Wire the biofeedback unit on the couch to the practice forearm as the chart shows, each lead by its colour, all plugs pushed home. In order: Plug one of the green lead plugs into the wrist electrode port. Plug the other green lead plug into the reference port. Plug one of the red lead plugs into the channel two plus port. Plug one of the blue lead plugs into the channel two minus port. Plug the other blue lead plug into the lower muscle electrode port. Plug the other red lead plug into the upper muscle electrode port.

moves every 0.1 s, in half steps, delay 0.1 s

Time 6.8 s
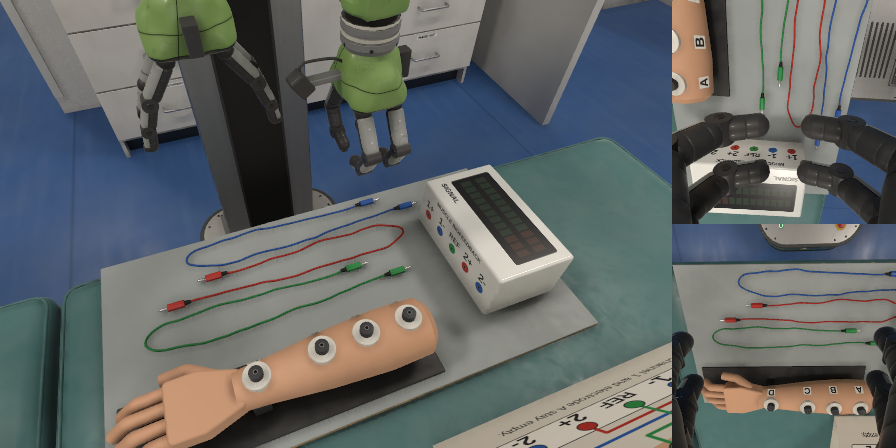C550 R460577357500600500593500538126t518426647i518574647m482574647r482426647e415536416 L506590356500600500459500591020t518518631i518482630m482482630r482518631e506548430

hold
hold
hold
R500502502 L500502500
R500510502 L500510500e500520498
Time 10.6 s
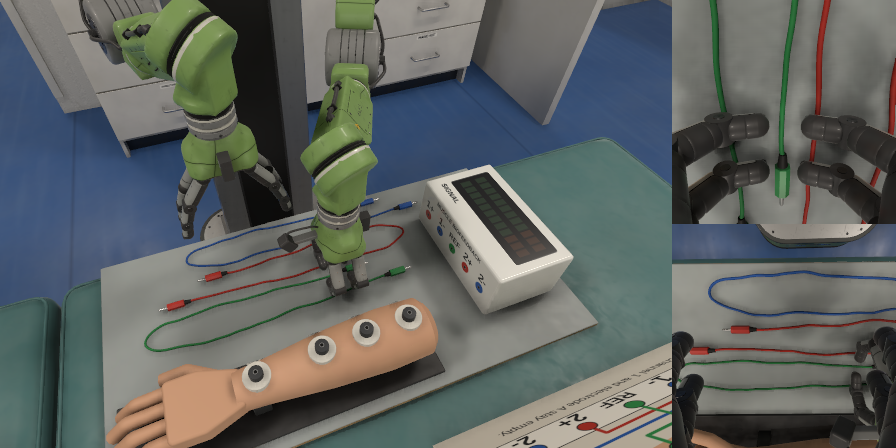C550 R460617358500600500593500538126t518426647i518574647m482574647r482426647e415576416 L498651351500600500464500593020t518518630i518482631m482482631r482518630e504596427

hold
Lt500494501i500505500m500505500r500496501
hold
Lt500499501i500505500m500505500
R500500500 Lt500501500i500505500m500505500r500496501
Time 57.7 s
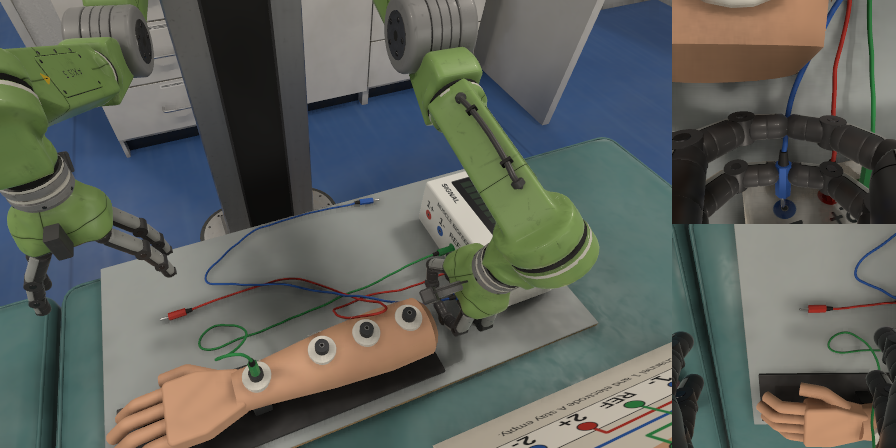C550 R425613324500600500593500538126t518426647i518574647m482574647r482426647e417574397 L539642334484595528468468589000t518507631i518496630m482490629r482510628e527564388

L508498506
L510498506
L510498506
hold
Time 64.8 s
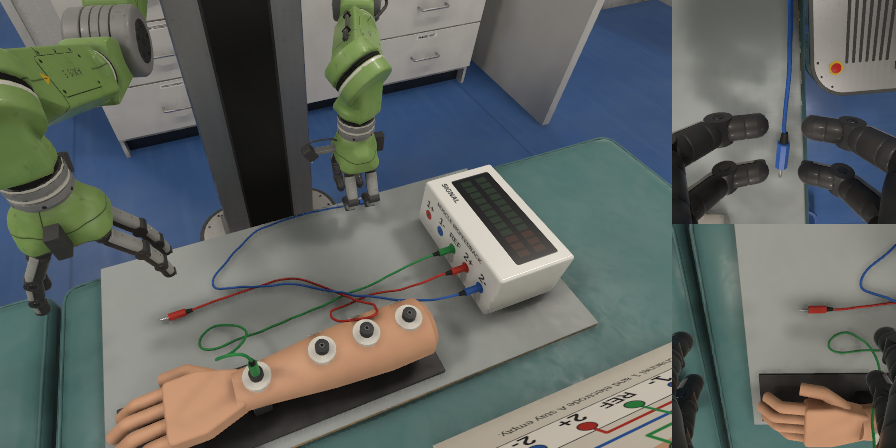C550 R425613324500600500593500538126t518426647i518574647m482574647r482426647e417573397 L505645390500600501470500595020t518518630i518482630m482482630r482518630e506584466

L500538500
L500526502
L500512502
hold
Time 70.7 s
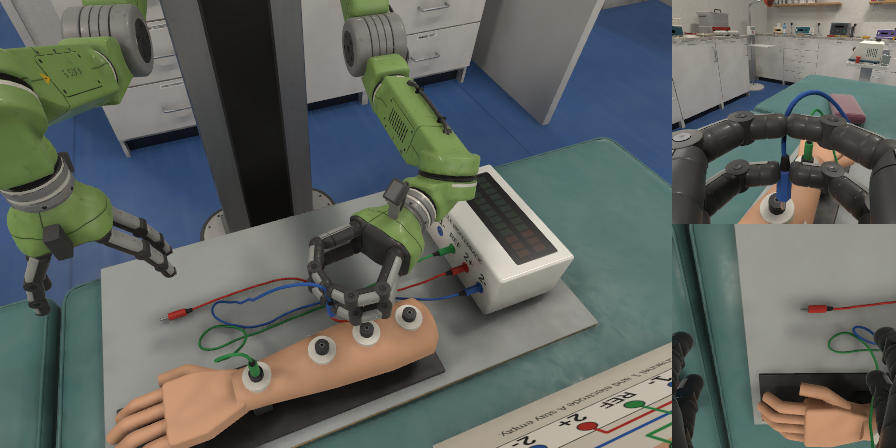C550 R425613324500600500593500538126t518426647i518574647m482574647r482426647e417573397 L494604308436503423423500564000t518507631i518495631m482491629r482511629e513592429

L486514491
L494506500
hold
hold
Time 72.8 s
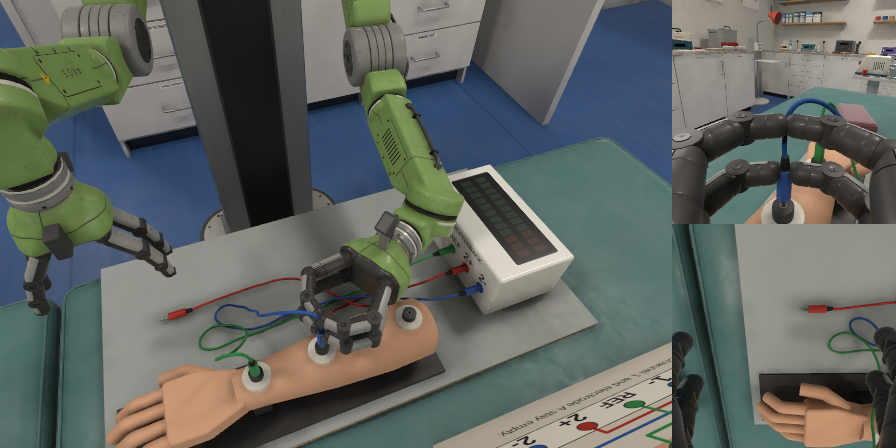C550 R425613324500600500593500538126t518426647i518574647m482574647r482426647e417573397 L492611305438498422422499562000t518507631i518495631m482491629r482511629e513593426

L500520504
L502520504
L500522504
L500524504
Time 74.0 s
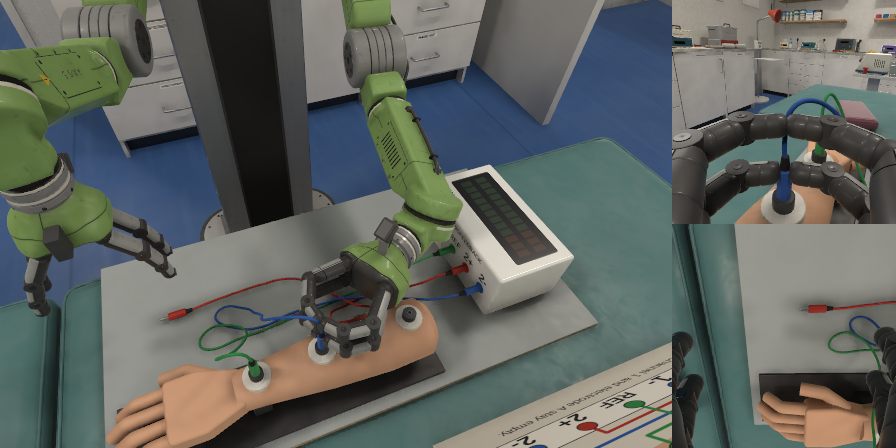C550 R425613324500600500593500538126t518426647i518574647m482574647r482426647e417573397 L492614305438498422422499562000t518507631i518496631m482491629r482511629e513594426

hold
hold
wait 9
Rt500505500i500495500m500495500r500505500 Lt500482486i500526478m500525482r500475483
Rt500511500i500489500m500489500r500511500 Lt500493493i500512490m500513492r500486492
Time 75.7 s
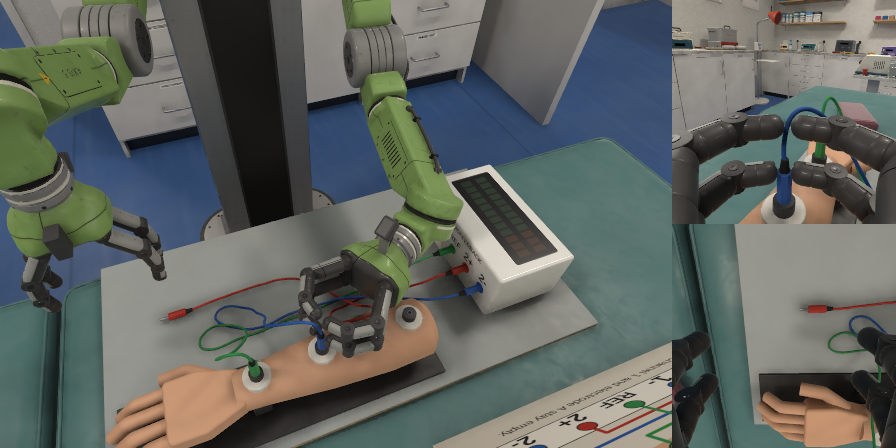C550 R425613324500600500593500538101t518441647i518558647m482558647r482442647e417573397 L492613305438497422422499562014t518516631i518486630m482484630r482516630e513594426

Rt500505500i500489500m500489500r500511500 Lt500502500i500496501m500497501r500503501
Rt500506499i500489499m500489499r500511499
Rt500507499i500489495m500489495r500511495 Lt500499500r500499500
Rt500508500i500489491m500489491r500511491 Lm500501500
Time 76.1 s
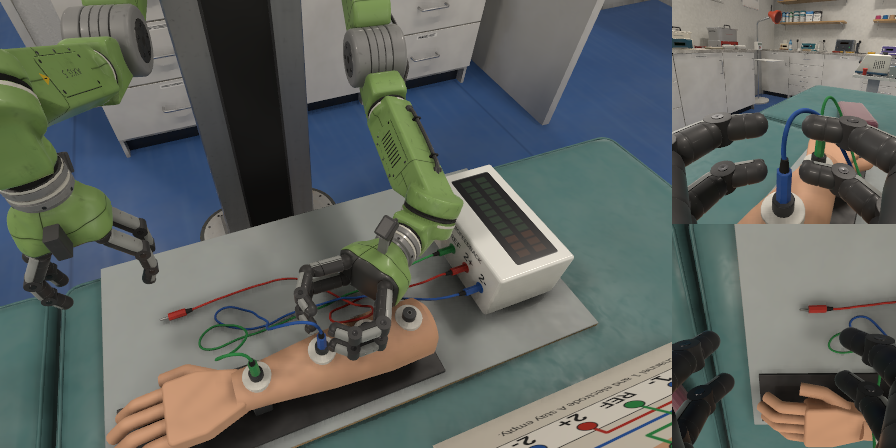C550 R425613324500600500593500538080t518448646i518544646m482544646r482456646e417573397 L492613305438498422422499562021t518518631i518482631m482481631r482519631e513594426

Rt500509499i500487485m500487485r500513485
Rt500509496i500489488m500489488r500511488
Rt500509492i500489492m500489492r500511492
Rt500509488i500490497m500490497r500510497
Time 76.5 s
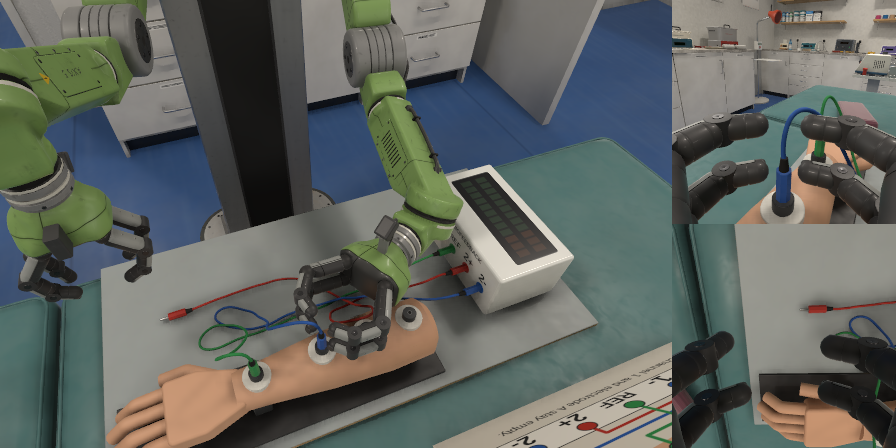C550 R425613324500600500593500538054t518460643i518530631m482530631r482470631e417573397 L492613305438498422422499562020t518518630i518482631m482482631r482518631e513594426

Rt500511488i500489499m500490499r500511499
Rt500510492i500495500m500495500r500505500
Rt500508496i500495500m500495500r500505500
Rt500506499i500497500m500496500r500503500
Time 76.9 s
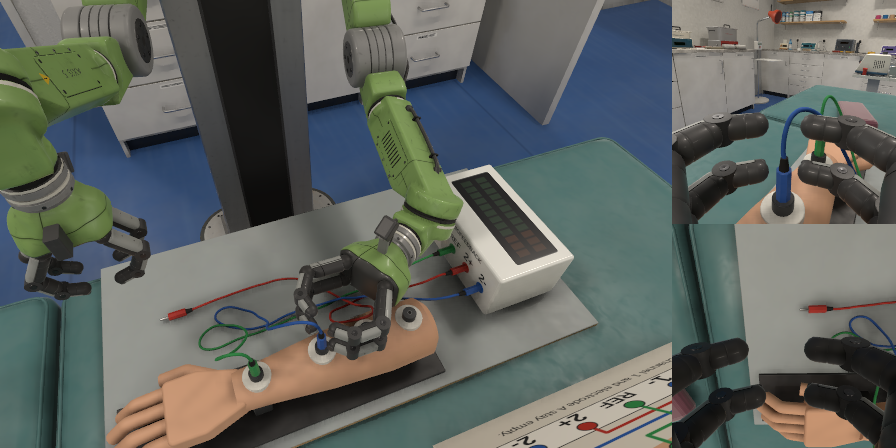C550 R425613324500600500593500538033t518472631i518521631m482521631r482479631e417573397 L492613305438498422422499562020t518518630i518482631m482482631r482518631e513594426

Rt500505500
Rt500507500m500498500
Rt500506500
Rt500501500i500499500m500499500r500501500
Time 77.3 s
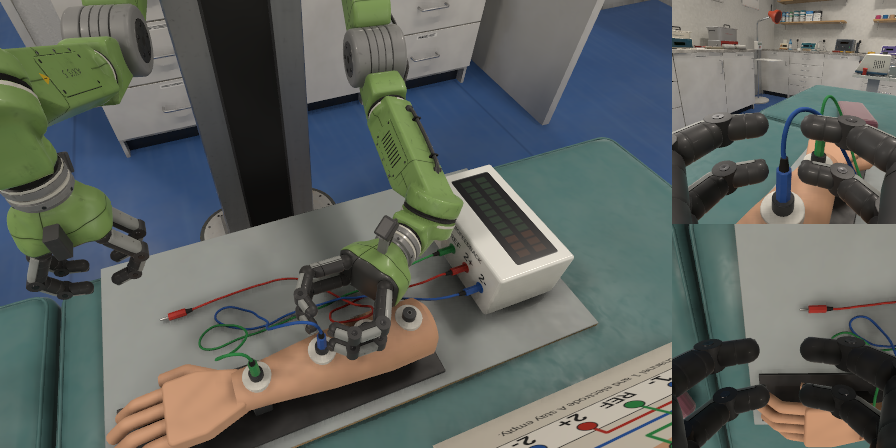C550 R425613324500600500593500538023t518479631i518518630m482518630r482482630e417573397 L492613305438498422422499562020t518518630i518482631m482482631r482518631e513594426

Rt500503498i500494497m500494497r500506497
Rt500502500i500500501m500501500r500500501
R502500502500504500500t500504499i500496499m500497499r500504499 L508496510
R504502504500512500500t500501501i500503502m500503502r500497502 L521490527
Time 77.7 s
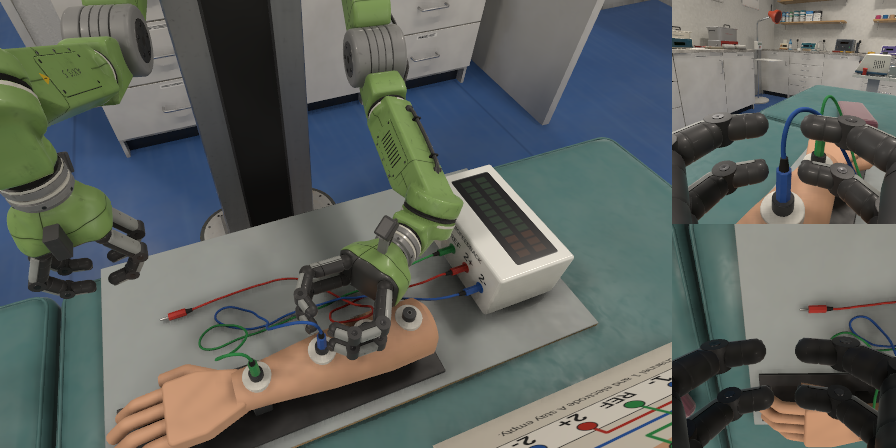C550 R425613324500600500593500537018t518482630i518516630m482516630r482484630e417573397 L493613306438498422422499562020t518518630i518482631m482482631r482518631e513594427

R506504506500522500500m500502501 L538478546
R508506508500532500500i500503501r500497501 L550462560
R510508508498536500500e502508502 L559462568498502500500
R510510508500538500500e502508504 L569474575
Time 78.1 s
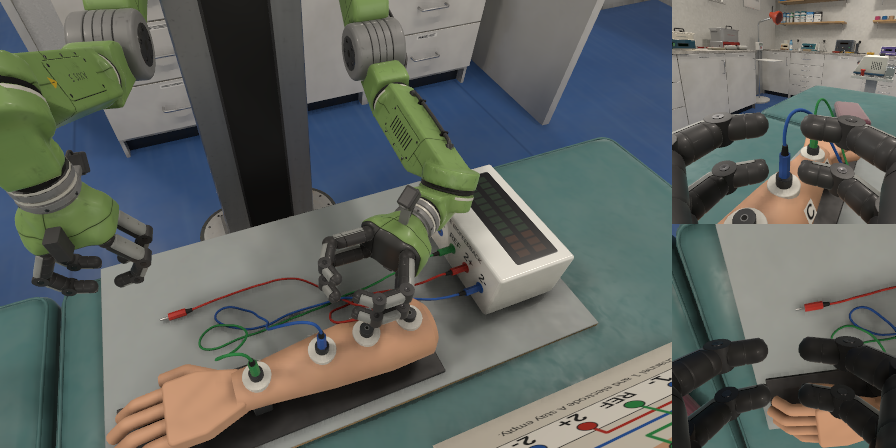C550 R427614325500600500599500517019t518482631i518518631m482518631r482482631e417575398 L502607317438498422422499562020t518518630i518482631m482482631r482518631e513594437

R510508508500538500500e502504506 L577488577e503500522
R510510508500540500500e502504506 L579498579e501512534
R510510508500540500500e502506506 L579498579e501510530
R510510508500540500500e502508506 L579500581e503506522
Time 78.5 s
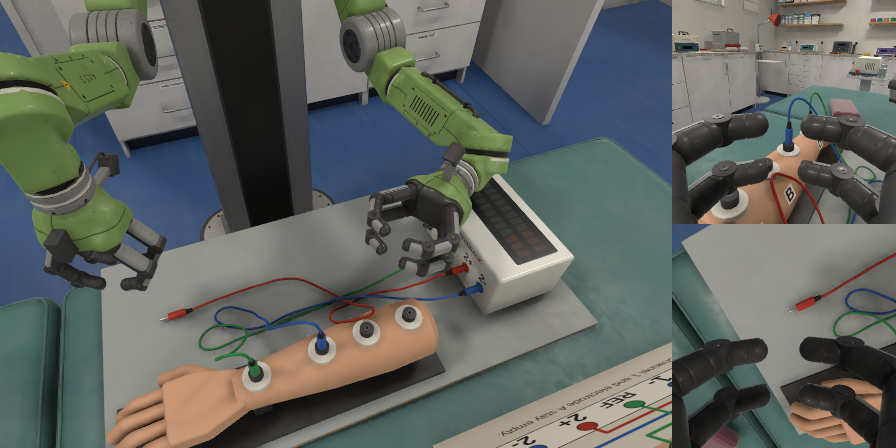C550 R429617327500600501599500488020t518482631i518518631m482518631r482482631e417577399 L518606334438498422422499562020t518518630i518482631m482482631r482518631e513595445

R510506506498538500500e502506506 L579496579e507498514
R510510508498538500500e502508506 L579500579e512498508
R510510508500540500500 L579500579e516496505
R510510508500540500500 L581502579
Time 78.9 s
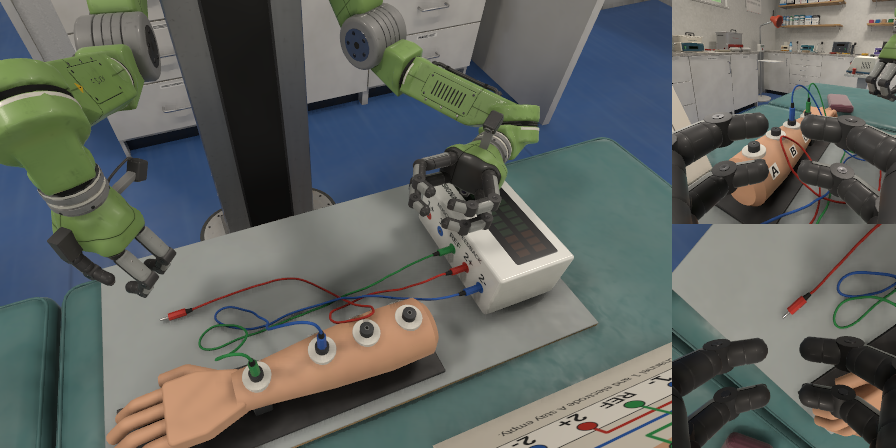C550 R431619328500600500592500461020t518482631i518518631m482518631r482482631e418578401 L534606350438498422422499562020t518518630i518482631m482482631r482518631e515595447

R510508506500540500500e502506504 L581504577498500498500
R510510508500538500500e500506504 L579508577
R510510508500538500500e500508506 L577514579
R508512508500540500500 L579520579500502500500
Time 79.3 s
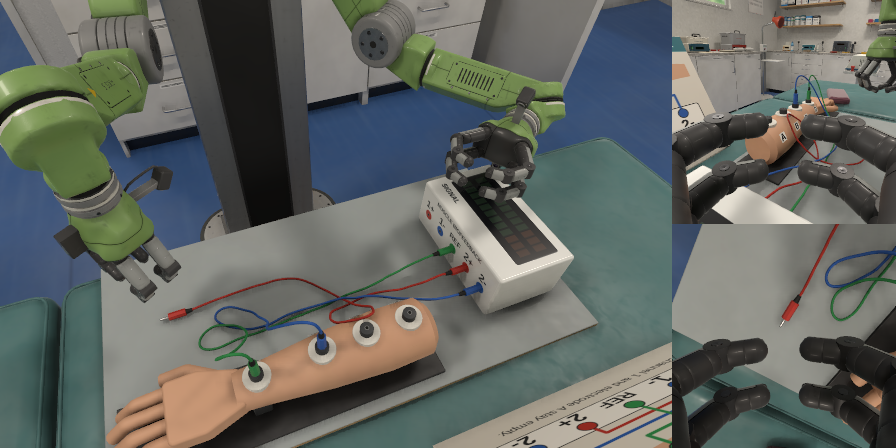C550 R433621330500600500577500437020t518482631i518518631m482518631r482482631e418580402 L550608367438498421421500562020t518518630i518482631m482482631r482518631e521594448

R508512506500540498500 L573522573
R508514506500540500500 L564524563
R508520506500538500500 L542520544
R506526506500536500500 L519510521
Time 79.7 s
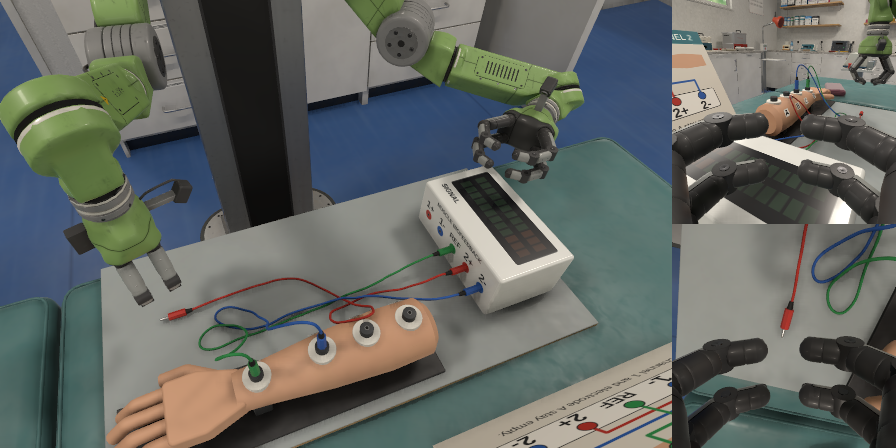C550 R435624331500600500556501417020t518482631i518518631m482518631r482482631e418584402 L563613380438497422422500562020t518518630i518482631m482482631r482518631e531593448

R502526504498530500500
R498524502498522500500
R498518502500514498500
hold
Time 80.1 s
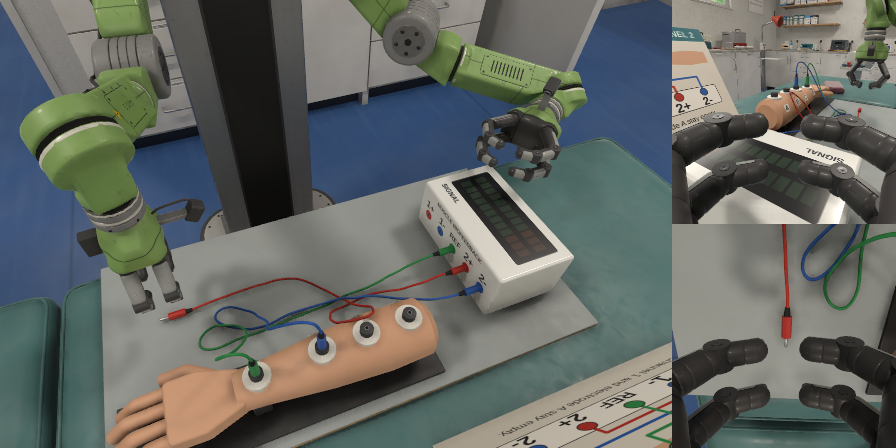C550 R436629331500600500541500409020t518482631i518518631m482518631r482482631e418588403 L564613380438498422422500562020t518518630i518482631m482482631r482518631e532592448

hold
L500498502
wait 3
R496500500 L498498500
hold
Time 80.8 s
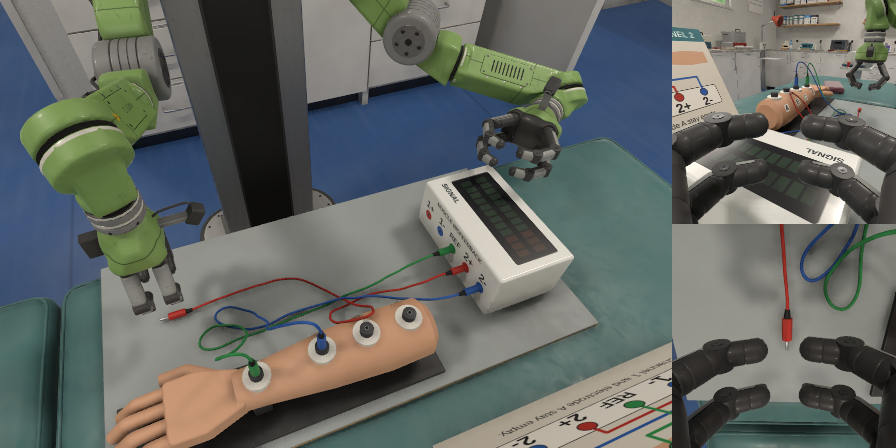C550 R436630331500600500541500409020t518482631i518518631m482518631r482482631e418588403 L564613380438498422422500562020t518518630i518482631m482482631r482518631e532592448

R496500500
hold
hold
R510522504
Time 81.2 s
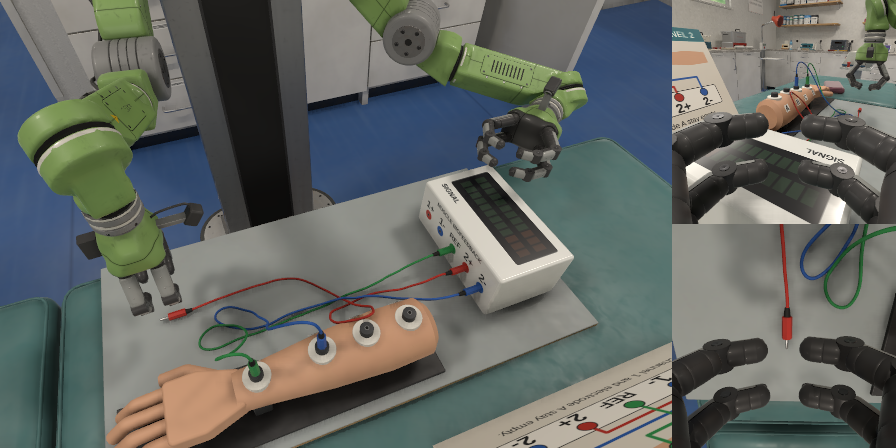C550 R435630331500600500541500409020t518482631i518518631m482518631r482482631e418588403 L564613380438498422422500562020t518518630i518482631m482482631r482518631e532592448

R522548509500502500500
R530568511
R532574511498502500500
R524566509498502500500
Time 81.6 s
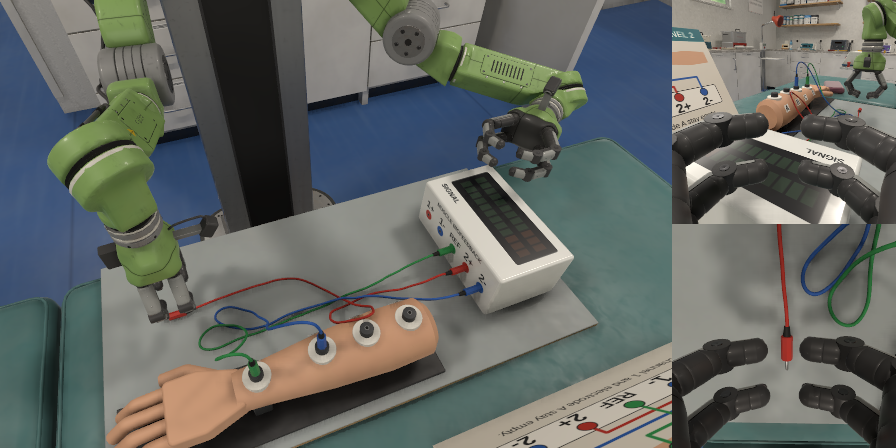C550 R439638332500600501540501408020t518482631i518518631m482518631r482482631e418592404 L564613380438498422422500562020t518518630i518482631m482482631r482518631e532592448

R514552507
R504538504
R500524502
R500512500
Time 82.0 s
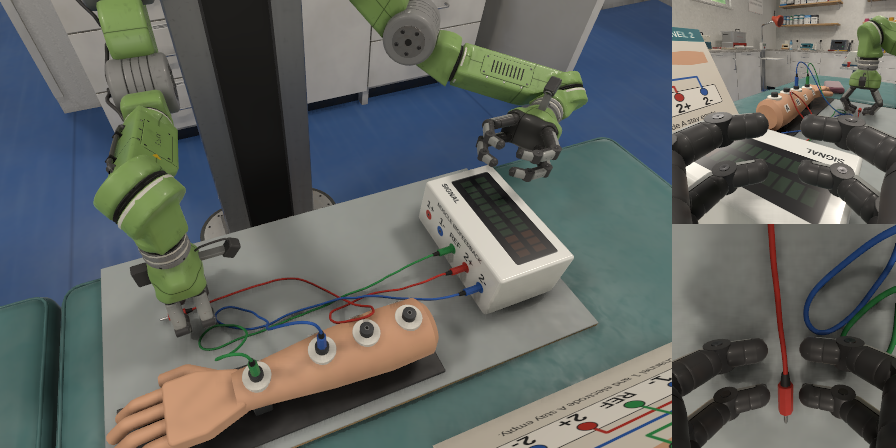C550 R443651333500600500539500408020t518482631i518518631m482518631r482482631e418597406 L564613380438498422422500562020t518518630i518482631m482482631r482518631e532592448

hold
R498504502
Rr500501500
Rt500503500i500497500m500497500r500503500
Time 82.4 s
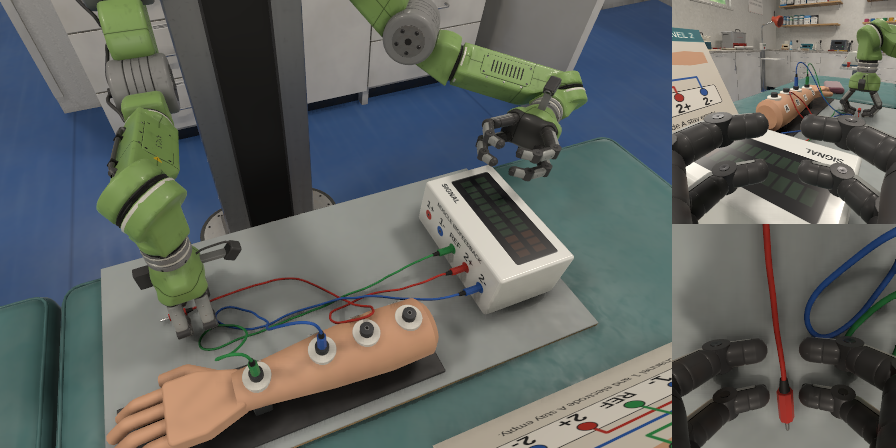C550 R443651333500600500539500408020t518482630i518518630m482518630r482482630e418597406 L564613380438498422422500562020t518518630i518482631m482482631r482518631e532592448

Rt500505500i500495500m500495500r500505500
hold
Rt500504500i500495500m500495500r500505500
Ri500495500m500495500r500505500
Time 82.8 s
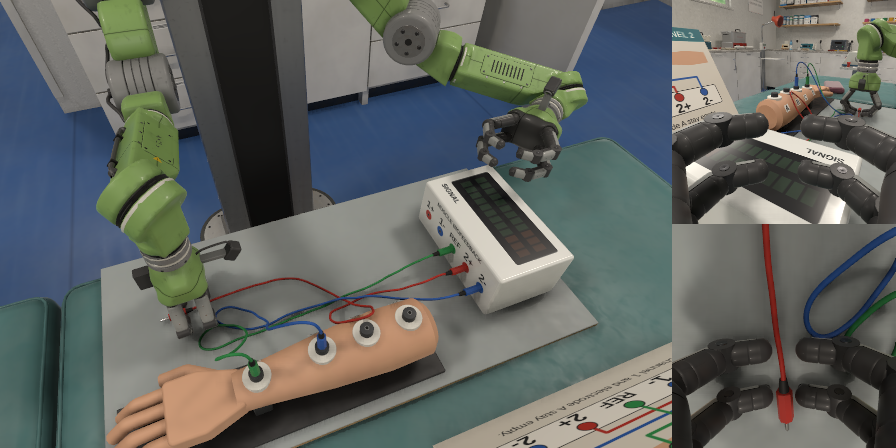C550 R443651333500600500539500408012t518486630i518514630m482514630r482485630e418597406 L564613380438498422422500562020t518518630i518482631m482482631r482518631e532592448

Rt500503500i500495500m500495500r500505500
Ri500495500m500500501r500500501
Rt500503500i500495500m500501500r500499500
Rt500504500i500495500
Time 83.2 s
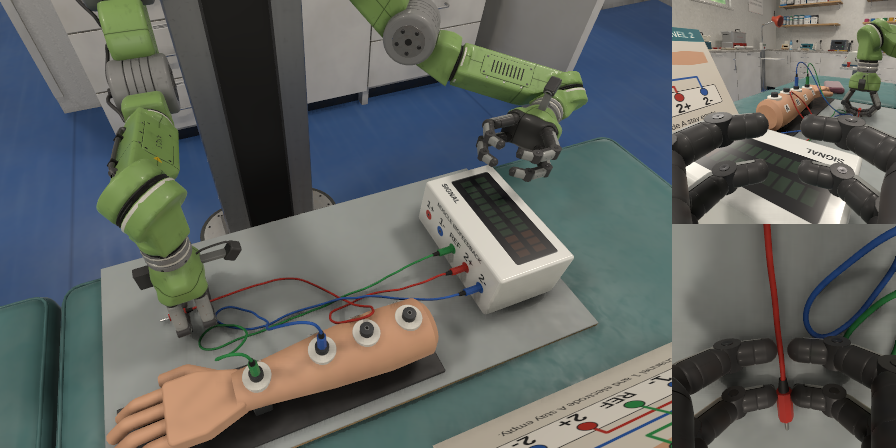C550 R443651333500600499539500408004t518489630i518509630m482512631r482487631e418597406 L564613380438498422422500562020t518518630i518482631m482482631r482518631e532592448

Ri500495500
Rt500504500i500495500
Rt500504500i500495500
Ri500494500
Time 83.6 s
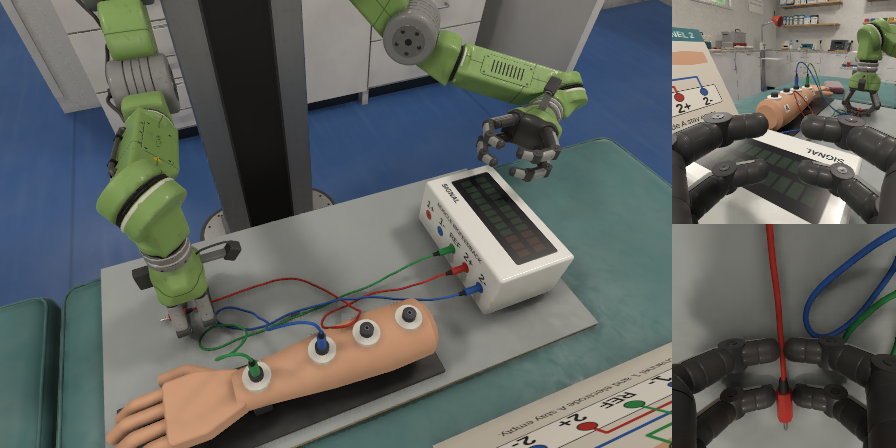C550 R443651333500600499539499408000t518491631i518507631m482513631r482486630e418597406 L564613380438498422422500562020t518518630i518482631m482482631r482518631e532592448

Rt500504497i500493496m500494497r500506497
Rt500511491i500482486m500482489r500518489
Rt500518485i500473477m500474480r500526481
R498502502t500519485i500472476m500473479r500526480
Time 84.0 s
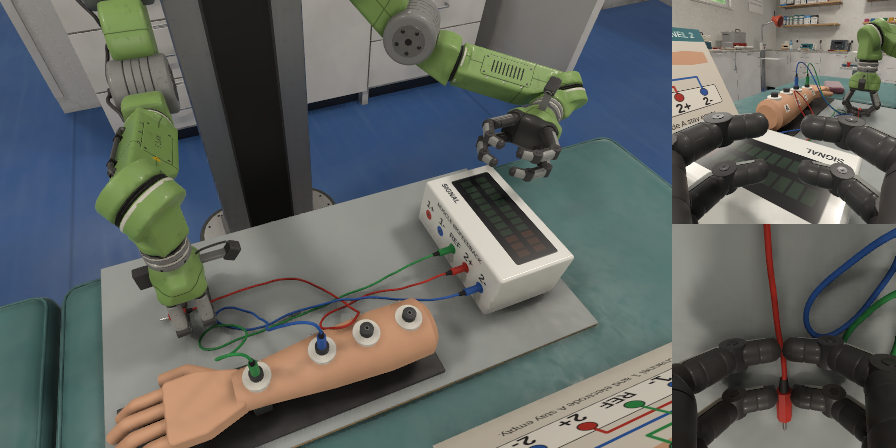C550 R443651333500600500539500408000t518493629i518504629m482511629r482489628e418597406 L564613380438498422422500562020t518518630i518482631m482482631r482518631e532592448

R498488502t500516488i500476480m500474481r500526481
R498474502
R500458502
R500454502500502500500i500475479
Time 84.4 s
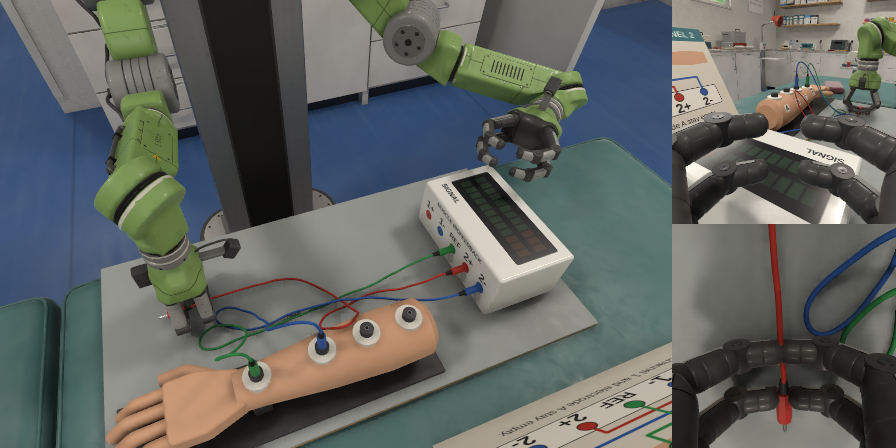C550 R443648333500600500539500408000t518494628i518504628m482510629r482489629e418596406 L564613380438498422422500562020t518518630i518482631m482482631r482518631e532592448

R500466500t500516488
hold
hold
hold
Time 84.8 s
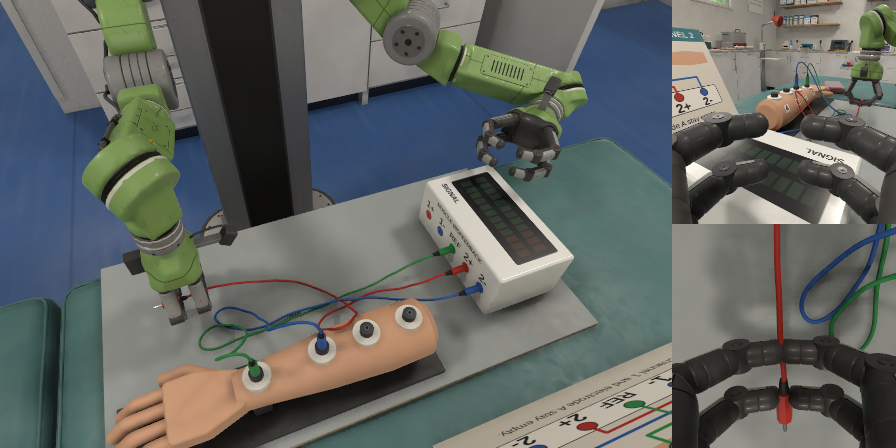C550 R443642333500600500538500408000t518494628i518504628m482510629r482489629e419595405 L564613380438498422422500562020t518518630i518482631m482482631r482518631e532592448

R498492502500498500500
R498484502500494500500
R498482502500488500500
R498484500500484500500
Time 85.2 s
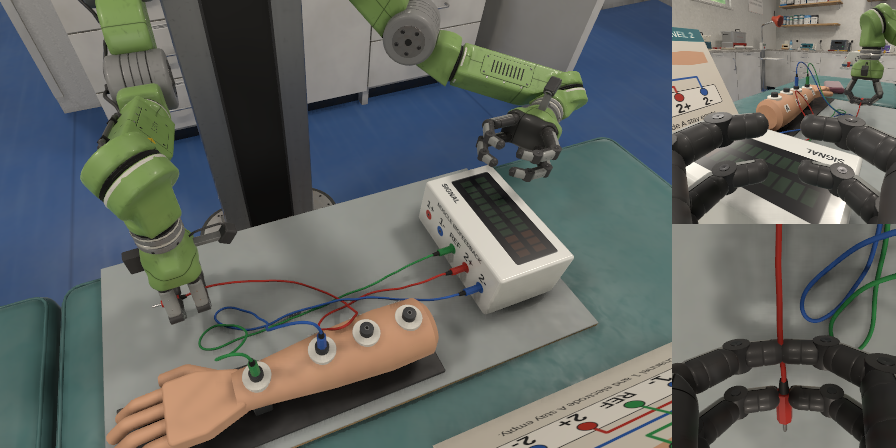C550 R443641333500600500541500409000t518494628i518504629m482510629r482489629e419594405 L564613380438498422422500562020t518518630i518482631m482482631r482518631e532592448

R498484500500480500500
R498486500500474500500
R498492502502456500500e500484500 Le500502500
R498496502502436500500e500482502 Le500504500
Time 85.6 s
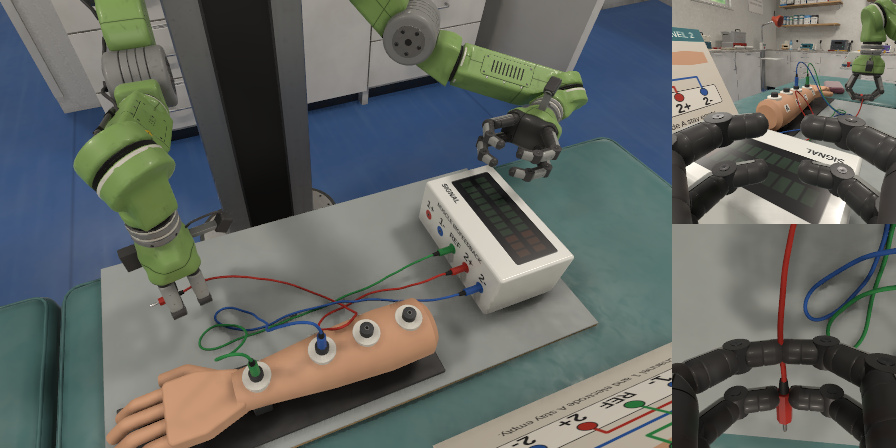C550 R443638333500600500556500417000t518494628i518504629m482510629r482489629e419592405 L564613380438498422422500562020t518518630i518482631m482482631r482518631e532593448

R498498500500416500500
R500500502500402500500
R500500502500396500500
R500498502500394500500
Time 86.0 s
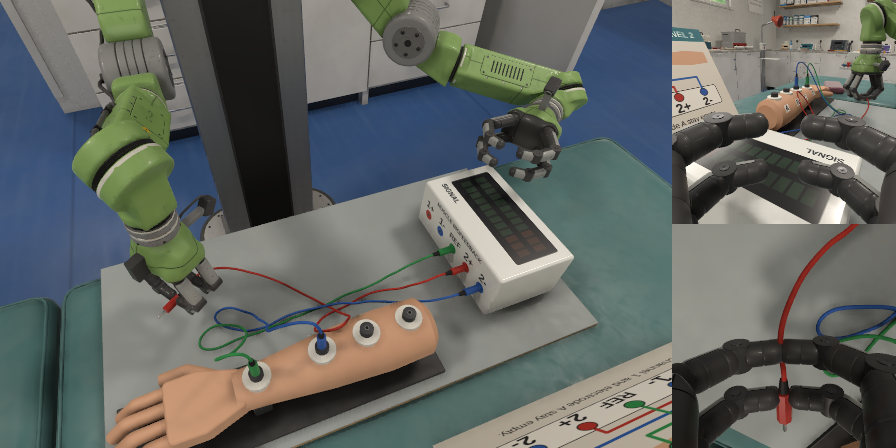C550 R443638333500600500594501466000t518494628i518504629m482510629r482489629e419589405 L564613380438498422422500563020t518518630i518482631m482482631r482518631e532593448

R498498500500394500500
R498498500500394500500
R498500502500394500500
R498500502500394498500
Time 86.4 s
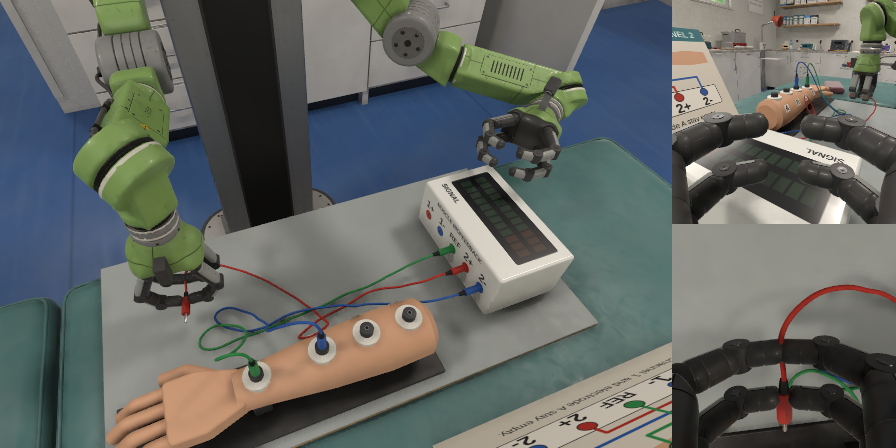C550 R443638333500600500592500540000t518494628i518504629m482510629r482489629e419586406 L564613380438498422422500562020t518518630i518482631m482482631r482518631e532593448

R498498500500394500500
R498500502500394500500
R500498502500394500500
R498500502500394500500
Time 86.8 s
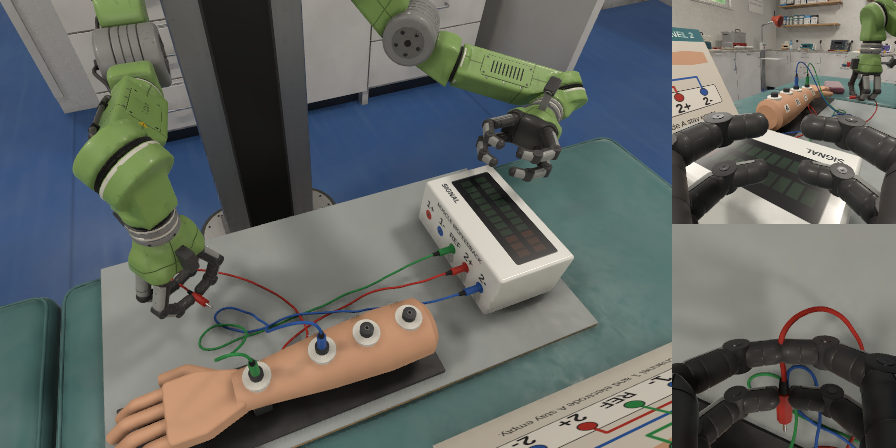C550 R443638333500600500539500592000t518494628i518504629m482510629r482489629e418583406 L564613380438498422422500562020t518518630i518482631m482482631r482518631e532593448

R500498500500394500500
R498500500500396500500
R498498500500406500500
R502498500498422500500
